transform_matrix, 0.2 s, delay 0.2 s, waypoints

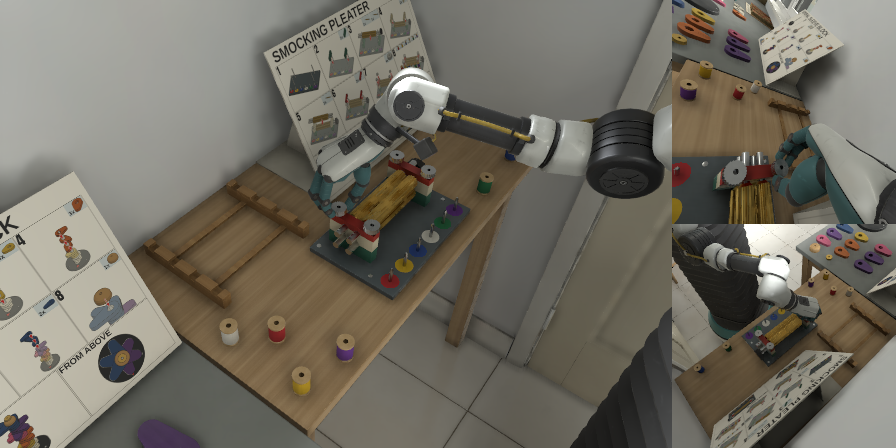R 596 -325 93, 5 2 -100, 89 45 5, 17, tips 14 31 123, 24 64 125, 6 63 124, -10 41 57, -21 40 52. Base. Camera 536 402 789, 6 -70 -71, -99 -12 3
matrix: -0.452 0.891 0.045 0.596 0.892 0.452 0.022 -0.325 0.000 0.051 -0.999 0.093; gripper: 0.017; thumb: 0.014 0.031 0.123; index: 0.024 0.064 0.125; middle: 0.006 0.063 0.124; ring: -0.010 0.041 0.057; little: -0.021 0.040 0.052
base: 0.000 0.000 0.000

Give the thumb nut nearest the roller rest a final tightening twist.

matrix: -0.219 0.974 0.054 0.596 0.976 0.219 0.011 -0.324 -0.001 0.055 -0.998 0.094; gripper: 0.004; thumb: 0.019 0.062 0.110; index: 0.022 0.049 0.119; middle: 0.006 0.051 0.118; ring: -0.010 0.043 0.056; little: -0.021 0.041 0.051
base: 0.001 0.000 0.000
